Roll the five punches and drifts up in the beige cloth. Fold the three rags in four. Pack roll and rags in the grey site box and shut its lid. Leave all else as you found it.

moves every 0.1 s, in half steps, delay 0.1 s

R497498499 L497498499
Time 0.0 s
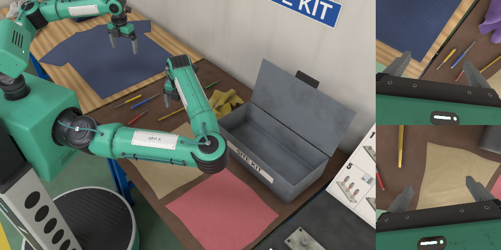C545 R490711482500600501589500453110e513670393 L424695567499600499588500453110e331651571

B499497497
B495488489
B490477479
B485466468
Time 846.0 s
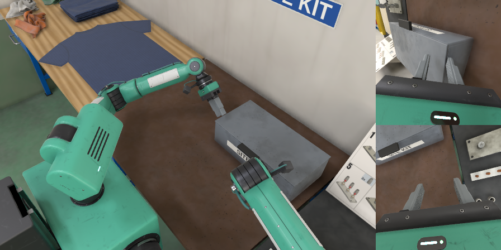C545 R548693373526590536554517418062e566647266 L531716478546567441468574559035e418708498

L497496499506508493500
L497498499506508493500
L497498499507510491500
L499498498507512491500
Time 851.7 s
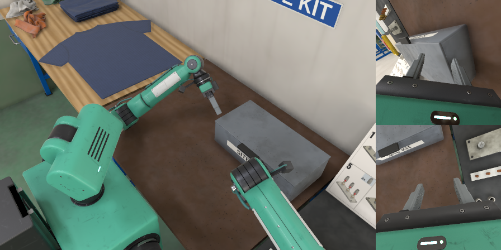C545 R548693373526590536554517418062e566647266 L528715479545568442505562578056e428726489

hold
L496498500
hold
L496496501
L496496501501498502500
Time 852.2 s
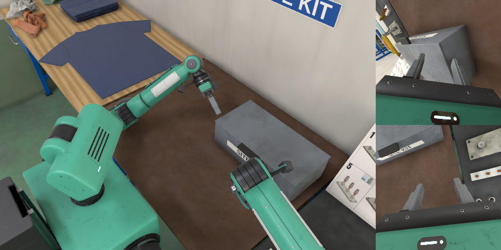C545 R548693373526590536554517418062e566647266 L528714479545568442505562578056e427726489

hold
hold
L497498499
L496496500
hold
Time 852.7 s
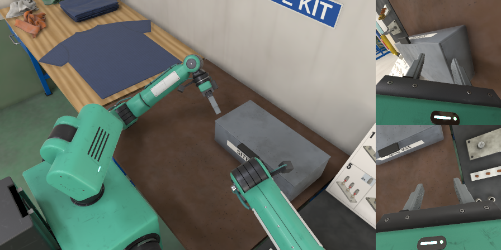C545 R548693373526590536554517418062e566647266 L527714479545569443504562578056e427725489

hold
L496498500
hold
hold
L498496501501498502500
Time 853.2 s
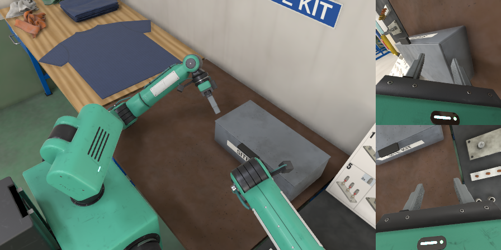C545 R548693373526590536554517418062e566647266 L527714480545569443504562578056e427725489

L496496501
hold
L496498500
hold
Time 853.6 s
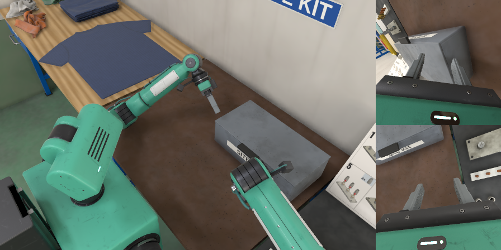C545 R548693373526590536554517418062e566647266 L527714480544570444503562578056e427725489

hold
L497496499
L496496500
hold
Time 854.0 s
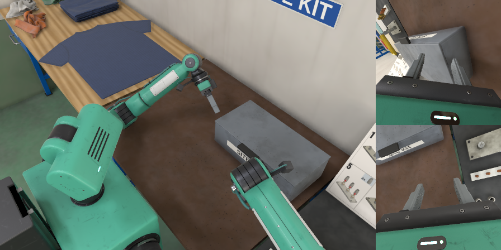C545 R548693373526590536554517418062e566647266 L526713480544570444503562578056e426725489

hold
L497498499501498502503
L496498500
L496496500
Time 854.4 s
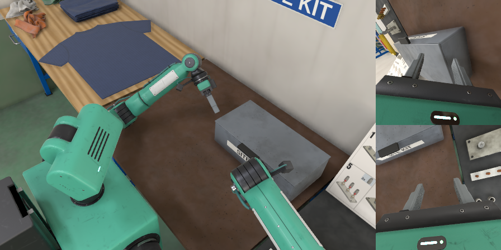C545 R548693373526590536554517418062e566647266 L526713480544570444501562579059e426725490

hold
L497496499
L496498500
L496498500
L496498500
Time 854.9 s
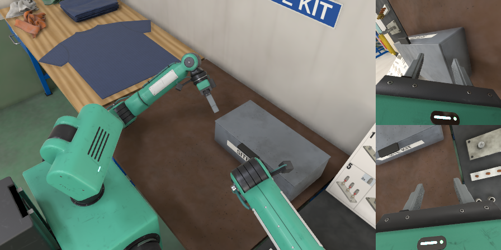C545 R548693373526590536554517418062e566647266 L525713480544570444501562579059e426725490

hold
L496496500501498502500
hold
hold
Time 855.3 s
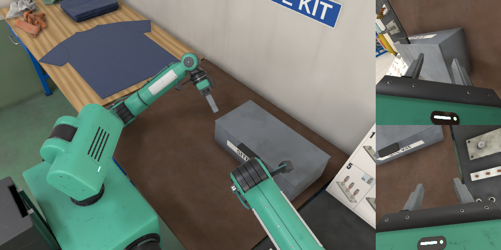C545 R548693373526590536554517418062e566647266 L525713480544571445500562579059e425724490

L498498501
L496498501
L496496500
hold
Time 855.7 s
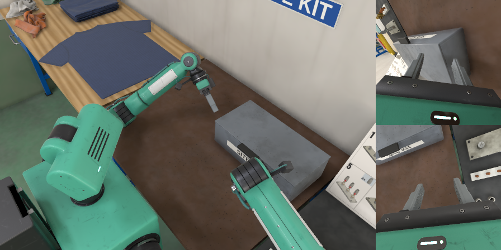C545 R548693373526590536554517418062e566647266 L525713481544571445500562579059e425724490

L496498500
L496498500501498502500
hold
L496496500
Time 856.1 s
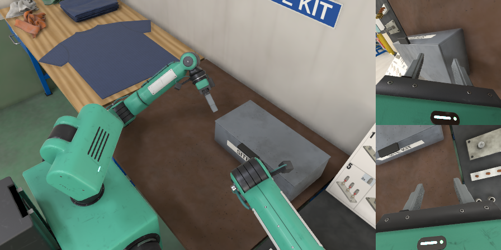C545 R548693373526590536554517418062e566647266 L524712481544571445499561579059e425724490

hold
hold
L496498500
hold
L496496500
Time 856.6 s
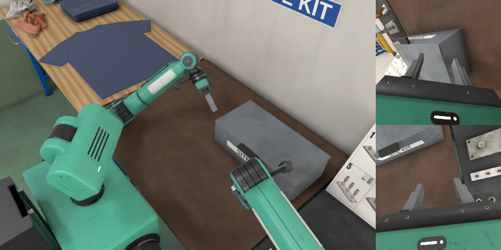C545 R548693373526590536554517418062e566647266 L523712481544571445499561579059e425724490

L496496500501498502500
hold
hold
hold
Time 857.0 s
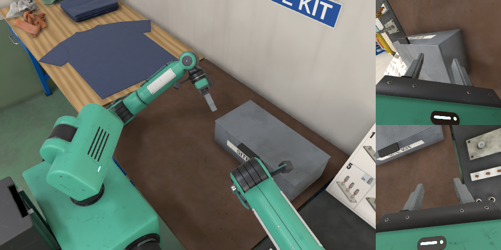C545 R548693373526590536554517418062e566647266 L523712481544572446498561579059e424724491

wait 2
L496498500
L496496500
L496496501500500500503
hold
L497498499
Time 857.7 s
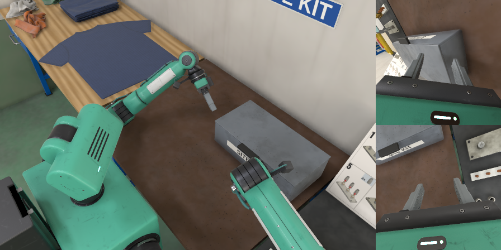C545 R548693373526590536554517418062e566647266 L523711481544572446498561579062e424724491

L496498500501498502500
L496498500
L496496500
hold
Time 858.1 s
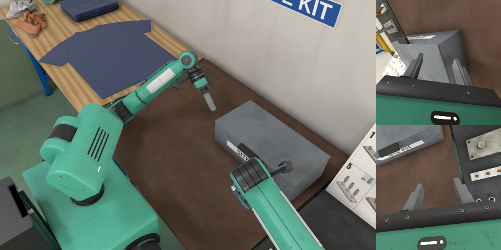C545 R548693373526590536554517418062e566647266 L522711481544572446496561579062e424723491

hold
L497498499
L496496500
hold
L496498500501498502500
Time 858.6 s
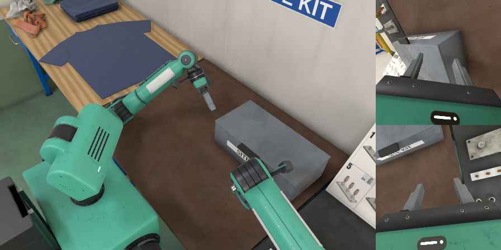C545 R548693373526590536554517418062e566647266 L522711482544572446496561579062e423723491

L496498500
hold
L497496499
hold
L496498500
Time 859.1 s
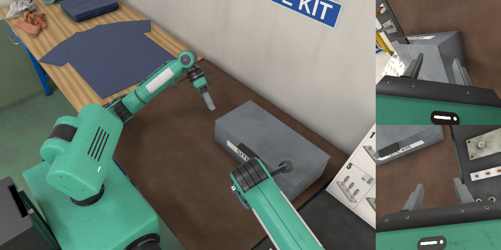C545 R548693373526590536554517418062e566647266 L521711482543573447495561579062e423723491

L496498500
L496496500501498502500
hold
L496498500
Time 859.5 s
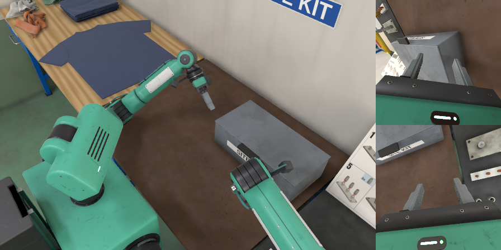C545 R548693373526590536554517418062e566647266 L521711482543573447494560579062e423723491

L496498500
hold
L497496499
L496496500
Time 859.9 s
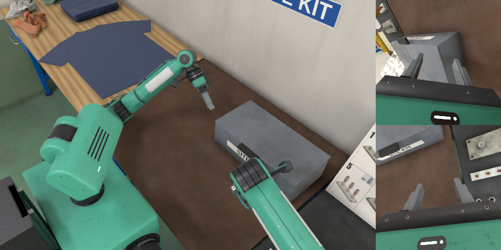C545 R548693373526590536554517418062e566647266 L520710482543573448494560580062e423723492

L496498500503498501500
L496498500
hold
L496496500
